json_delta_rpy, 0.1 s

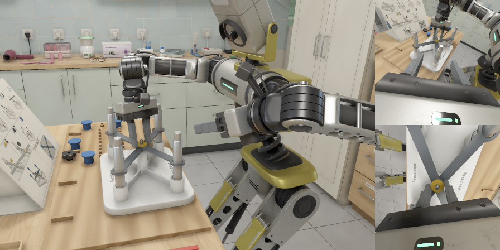R 379 5 133, -6 16 -99, 93 38 0, 32. L 267 279 274, 34 -85 -40, -93 -37 0, 68. Base. Camera 507 854 507, -28 -89 -35, -96 30 2

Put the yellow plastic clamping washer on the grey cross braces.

{"right": {"grip": 0.45}}
